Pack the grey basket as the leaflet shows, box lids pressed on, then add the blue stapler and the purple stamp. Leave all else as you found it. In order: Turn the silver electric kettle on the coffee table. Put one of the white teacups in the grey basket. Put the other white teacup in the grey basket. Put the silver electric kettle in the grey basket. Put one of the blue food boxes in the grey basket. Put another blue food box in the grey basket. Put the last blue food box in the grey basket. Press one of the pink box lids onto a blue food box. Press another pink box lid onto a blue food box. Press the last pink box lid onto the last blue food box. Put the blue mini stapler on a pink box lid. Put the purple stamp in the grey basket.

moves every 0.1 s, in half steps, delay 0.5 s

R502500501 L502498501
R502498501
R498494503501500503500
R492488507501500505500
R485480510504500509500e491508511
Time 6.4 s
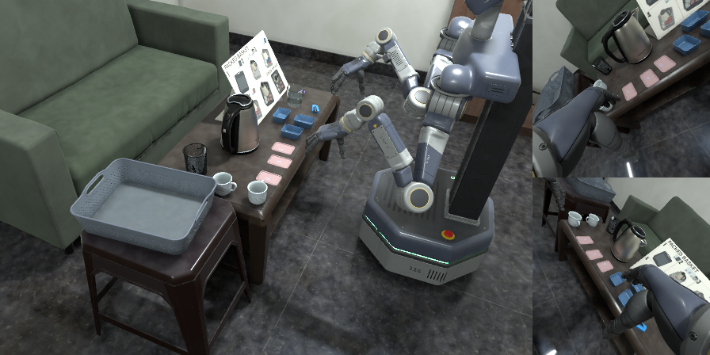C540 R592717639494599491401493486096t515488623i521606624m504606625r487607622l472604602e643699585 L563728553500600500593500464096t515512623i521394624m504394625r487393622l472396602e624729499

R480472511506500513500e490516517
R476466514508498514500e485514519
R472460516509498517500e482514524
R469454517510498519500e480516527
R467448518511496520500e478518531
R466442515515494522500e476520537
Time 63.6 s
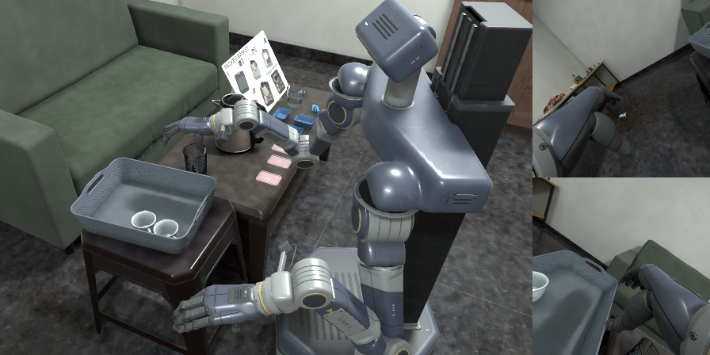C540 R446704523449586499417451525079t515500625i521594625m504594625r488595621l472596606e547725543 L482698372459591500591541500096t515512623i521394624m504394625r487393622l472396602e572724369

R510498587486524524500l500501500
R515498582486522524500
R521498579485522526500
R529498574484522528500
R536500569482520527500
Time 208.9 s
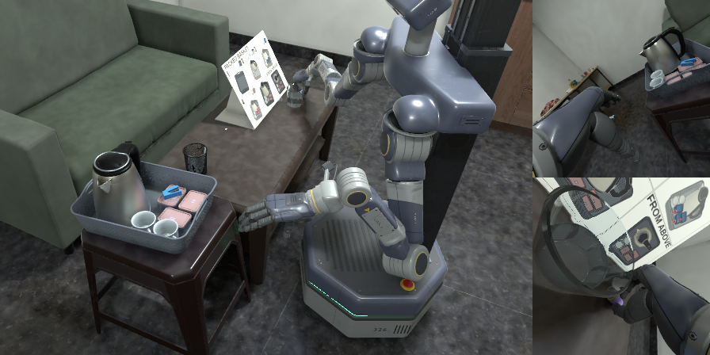C540 R557768729518593531414500552015t515531624i524562626m507559625r490540563l479539557e581714626 L510698435459591499591541501096t515512623i521394624m504394625r487393622l472396602e600724433

R501458498
R497432494
R494414487502498501500
R484406475502496504500
R476406461501494505500
R468412452503490506500
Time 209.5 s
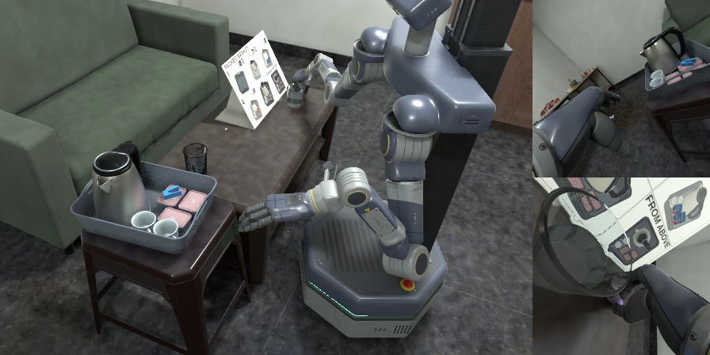C540 R557765729518593531414500552015t515531624i524562626m507559625r490541560l479540554e580714626 L510698435459591499591541501096t515512623i521394624m504394625r487393622l472396602e600724433

R463420444504488509500
R456426436503488511500
R452432431503486511500
R449440429503486511500
R447446428503486511500
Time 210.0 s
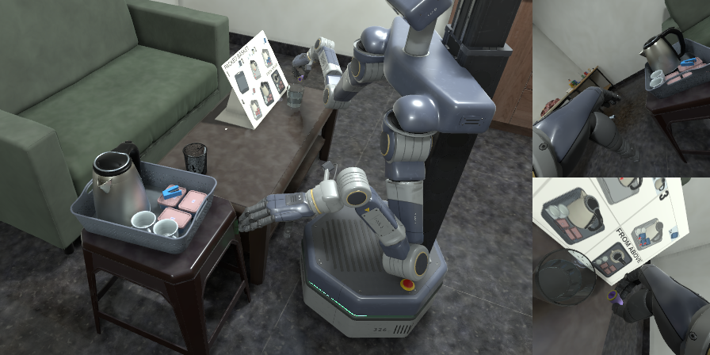C540 R553741722514593534413496548015t515531624i524562626m507559625r490541560l479540554e578717622 L510698435460591499591540501096t515512623i521394624m504394625r487393622l472396602e600724433

R443450426500484512500
R442454425499484513500
R443458423497486512500
R443460423497486512500
R441464422497486512500
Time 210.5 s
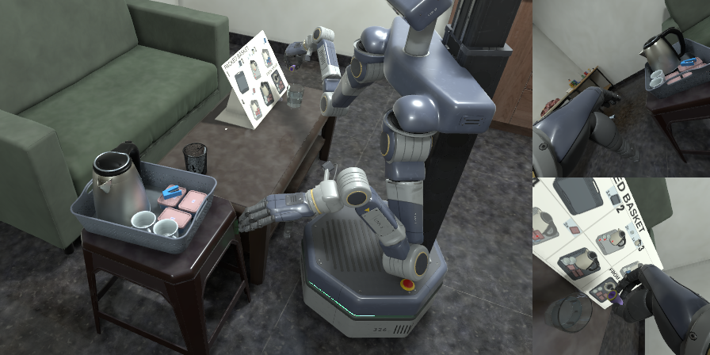C540 R539722704501592538408485537015t515531624i524562626m507559625r490541560l479540554e576721615 L510698435459591499591541501096t515512623i521394624m504394625r487393622l472396602e600724433

R442468420497486510500
R442468420495484509500
R443470419495484509500
R444472417493486508500
R446476413493486505500
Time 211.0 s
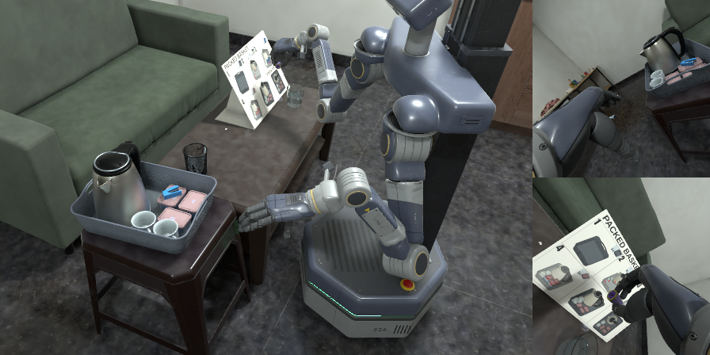C540 R522710682485592537406475524015t515531624i524562626m507559625r490541560l479540554e572723609 L510698435459591499591541501096t515512623i521394624m504394625r487393622l472396602e600724433

R446476413493486505500
R449478413493488505500
R452480410494486503500
R455482410494486503500
R457482406494486503500
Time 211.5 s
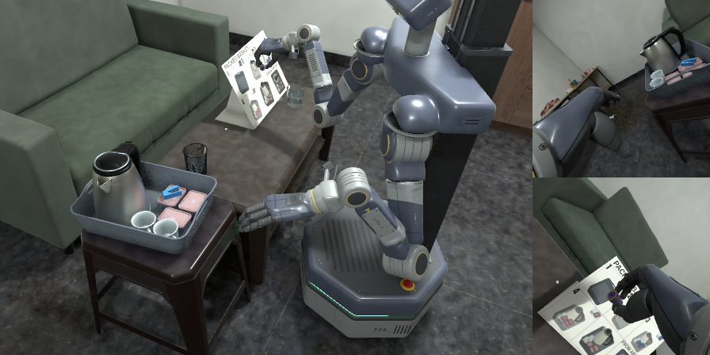C540 R505702659473592529406469512015t515531624i524562626m507559625r490541560l479540554e568724605 L510698435459591499591541501096t515512623i521394624m504394625r487393622l472396602e600724433

R460484405494486503500
R464486406493486505500
R465488404493486505500
R469490401492486502500
R472490401492486502500
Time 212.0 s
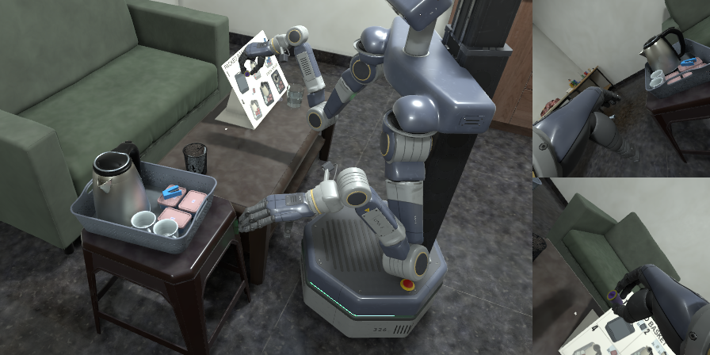C540 R491697633467592520406466502015t515531624i524562626m507559625r490541560l479540554e562724601 L510698435459591499591541501096t515512623i521394624m504394625r487393622l472396602e600724433

R474492402495488501500
R476494398497488501500
R477494396499488497500
R478496397501488494500
R478500397504488493500
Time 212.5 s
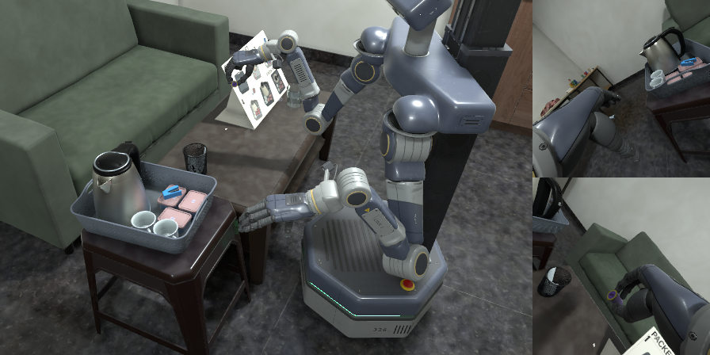C540 R481694606463592509407463492015t515531624i524562626m507559625r490541560l479540554e558723595 L510698435459591499591541501096t515512623i521394624m504394625r487393622l472396602e600724433

R479500396507490492500e464478479
R481500397510490490500
R481504397513490489500
R479506396513490489500
R479508396515490490500
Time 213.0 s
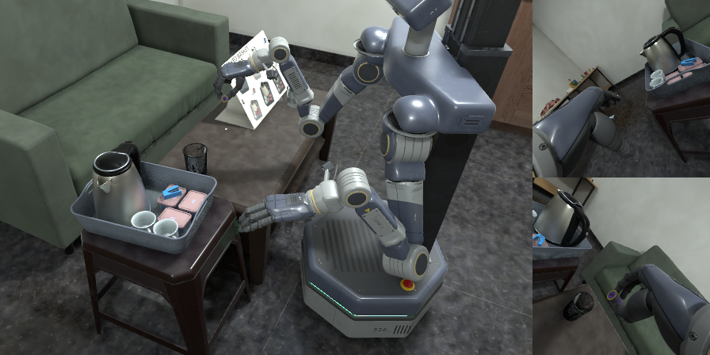C540 R474693576465593504408466481015t515531624i524562626m507559625r490541560l479540554e551720588 L510698435459591499591541501096t515512623i521394624m504394625r487393622l472396602e600724433

R479510396515492490500
R479514396515492490500
R477518396517490491500
R475522400516490493500
R474528402514492492500
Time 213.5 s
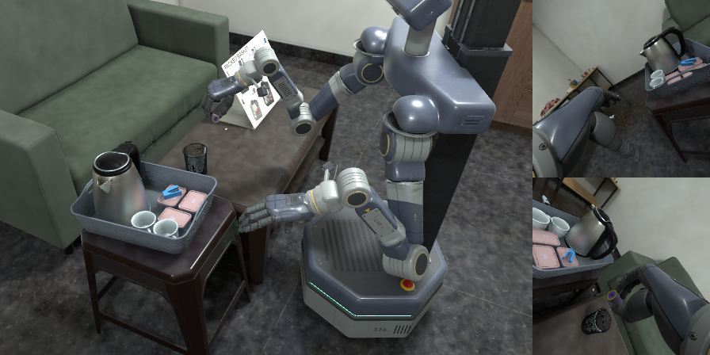C540 R468694547474596512407478469015t515531624i524562626m507559625r490541560l479540554e539712578 L510698435459591499591541501096t515512623i521394624m504394625r487393622l472396602e600724433

R472536405513494494500
R472546417509496496500
R477556431506496497500
R486554457
R493546480
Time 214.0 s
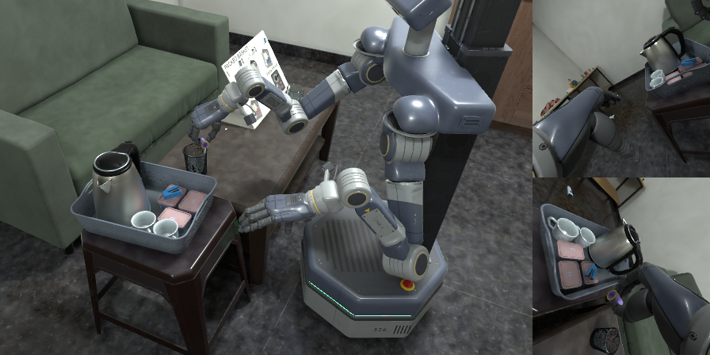C540 R462700518482595526409493459015t515531624i524562626m507559625r490541560l479540554e531700562 L510698435459591499591541501096t515512623i521394624m504394625r487393622l472396602e600724433

R497528494
hold
hold
hold
hold
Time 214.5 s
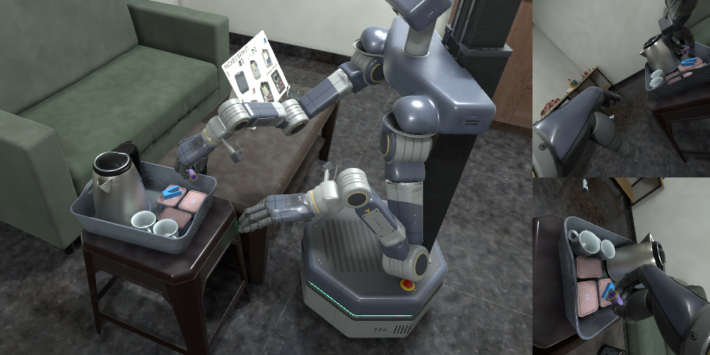C540 R456713500485593533410501456015t515531624i524562626m507559625r490541560l479540554e531695552 L510698435459591499591541501096t515512623i521394624m504394625r487393622l472396602e600724433

R501498503
R501498505
hold
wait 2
R499524502500502500500
R498550503500504500500
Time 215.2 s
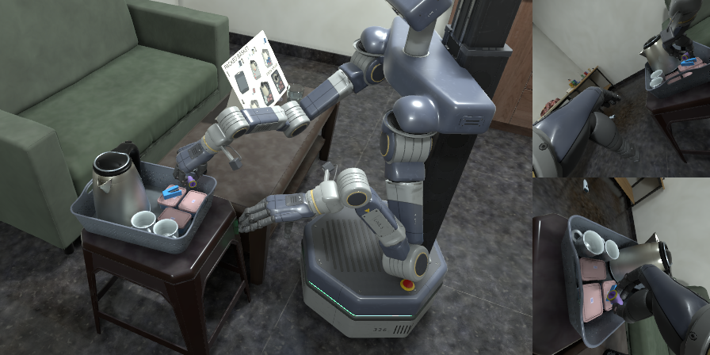C540 R455716499484593532410500456015t515531624i524562626m507559625r490541560l479540554e531696552 L510698435459591499591541501096t515512623i521394624m504394625r487393622l472396602e600724433

R499564502500504500500
R502562501
R502550501
R502532501
R502516501
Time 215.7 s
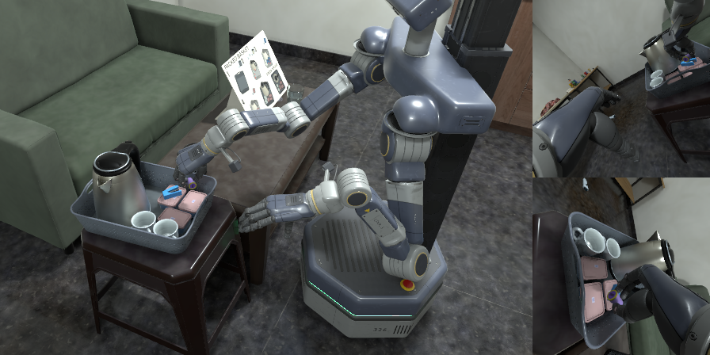C540 R455721500485593532410500457015t515531624i524562626m507559625r490541560l479540554e532698553 L510698435459591499591541501096t515512623i521394624m504394625r487393622l472396602e600724433

Rt500505499r500501499l500501499
hold
hold
Rt500502499i500498499
Rt501500500i500501500r500499501l500499501
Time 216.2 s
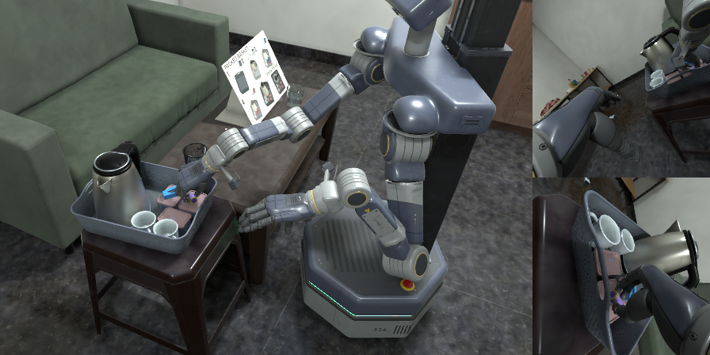C540 R455733500485593532409500458015t515531624i524562626m507559625r490541560l479540554e535702554 L510698435459591499591541501096t515512623i521394624m504394625r487393622l472396602e600724433

Rt501498500i500502500m500502500
Rt501497500i500503500m500503500
Rt500496500i500504500m500505500
Rt500495500i500506500m500508500r500500501l500500501
Ri500504500r500500502l500500502
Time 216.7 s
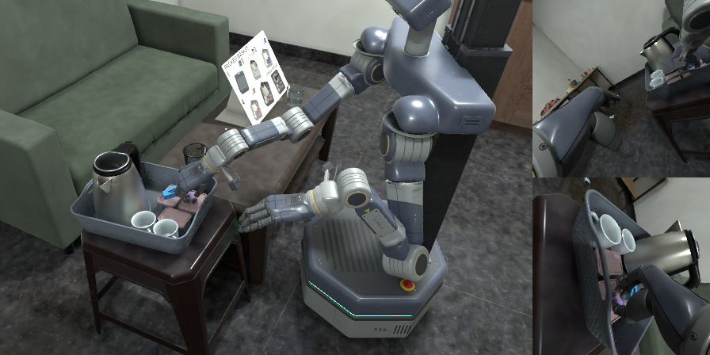C540 R455733500485593532409500458015t514530624i524563626m507559625r490542559l478541554e535702554 L510698435459591499591541501096t515512623i521394624m504394625r487393622l472396602e600724433

Rm500505501r500501503l500500503
Rr500501503l500500502
Rt501500500r500500502l500500502
Rr500500502
hold
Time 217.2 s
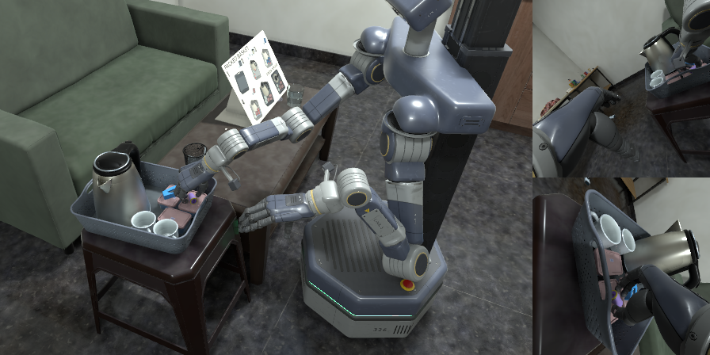C540 R455733500485593532409500458028t514525624i524569626m507566625r490541561l478540555e535702554 L510698435459591499591541501096t515512623i521394624m504394625r487393622l472396602e600724433

Rr500500502l501500501
Rr500499501
hold
R503484499t500492500i500507500m500508500r500499501l500499501
R505462496t500484500i500516500m500517500
R506436494t500477500i500523500m500524500e484474495
R511414497497500501500t500481500i500519500
R515408518491498504500i500511499
R522420550484494507500
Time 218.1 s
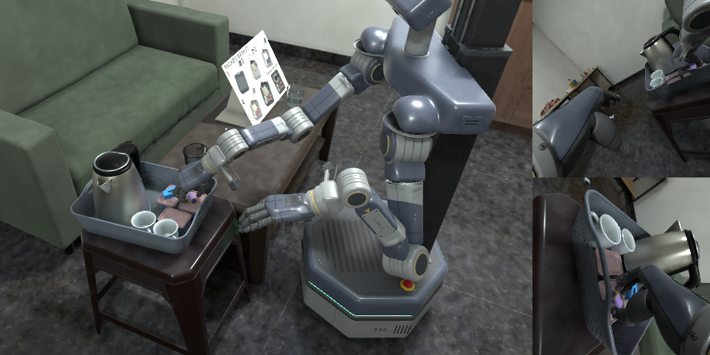C540 R455733500485593532409500458030t515524624i524569626m507569626r490540566l479540559e535702553 L510698435459591499591541501096t515512623i521394624m504394625r487393622l472396602e600724433

R531434575479494509500
R539444585476494509500
R551450580475492511500
R566454566473492510500
R581458547473492510500
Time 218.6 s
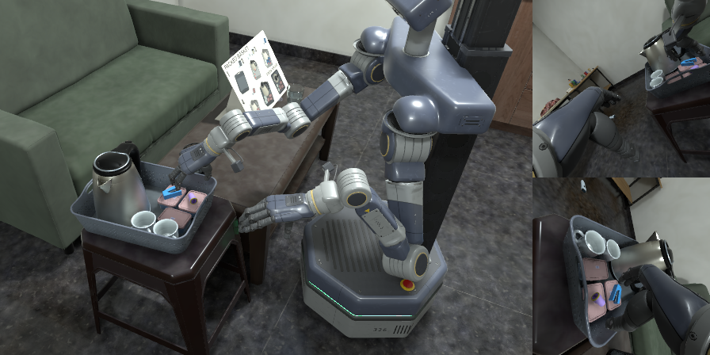C540 R458713501482595527410495457079t515500625i524594626m507593626r490540566l478539560e532700557 L510698435459591499591541501096t515512623i521394624m504394625r487393622l472396602e600724433

R593464526475492511500
R599468513476494509500
R597470508477494508500
R585474509480494507500
R563478515486496504500
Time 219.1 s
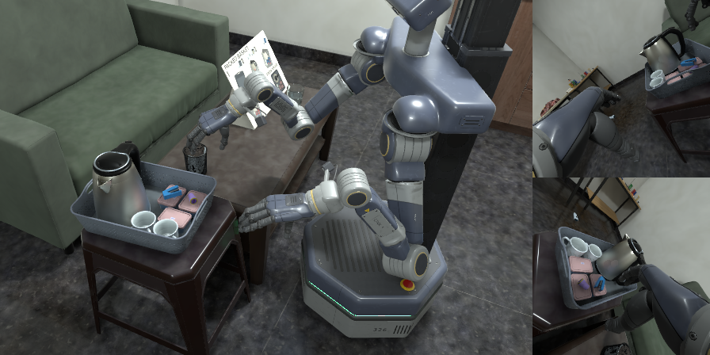C540 R471698520471596502415475454080t515499625i524595625m507594626r490540566l478539560e542715572 L510698435459591499591541501096t515512623i521394624m504394625r487393622l472396602e600724433

R539486513
R517494507
hold
hold
hold
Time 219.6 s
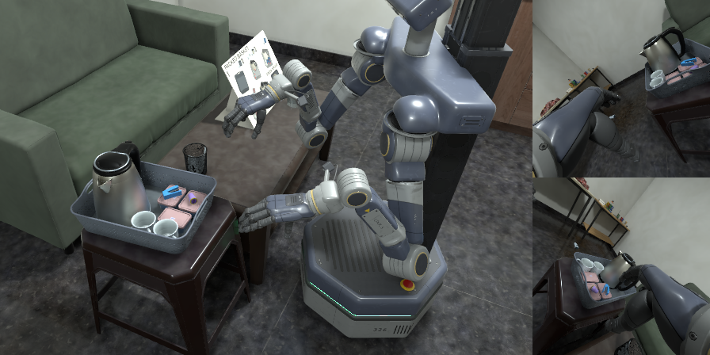C540 R496689523463591481421458456080t515499625i524595625m507594626r490540566l478539560e553723574 L510698435459591499591541501096t515512623i521394624m504394625r487393622l472396602e600724433

hold
hold
R501500498
hold
hold
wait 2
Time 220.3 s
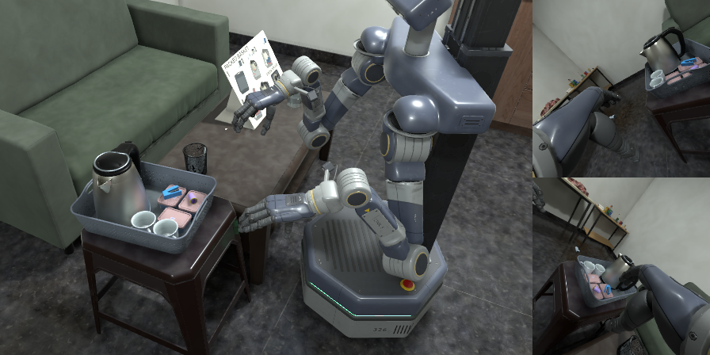C540 R499688525463591480421458456080t515499625i524595625m507594626r490540566l478539560e553723574 L510698435459591499591541501096t515512623i521394624m504394625r487393622l472396602e600724433

hold
hold
hold
hold
hold
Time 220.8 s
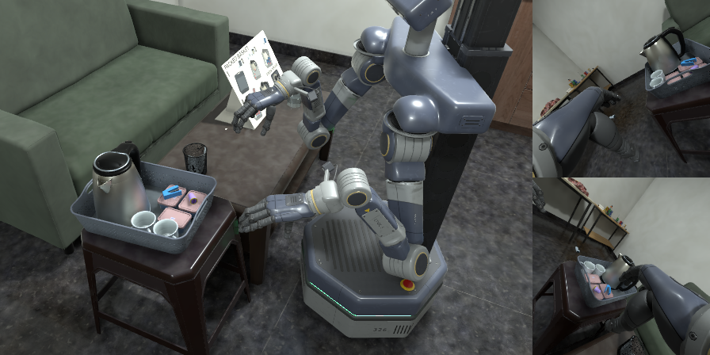C540 R499688524463591480421458456080t515499625i524595625m507594626r490540566l478539560e553723574 L510698435459591499591541501096t515512623i521394624m504394625r487393622l472396602e600724433

hold
hold
hold
hold
hold
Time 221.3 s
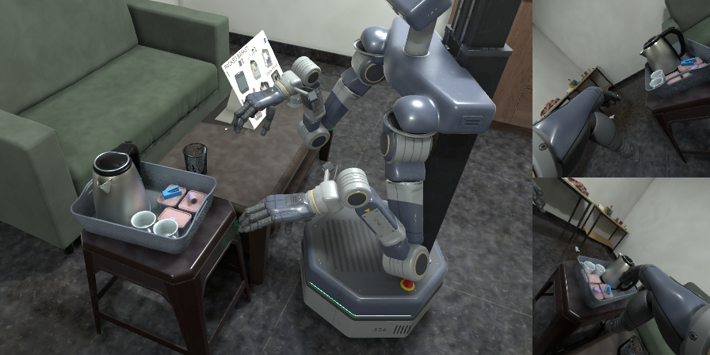C540 R499688524463591480421458456080t515499625i524595625m507594626r490540566l478539560e553723574 L510698435459591499591541501096t515512623i521394624m504394625r487393622l472396602e600724433

done
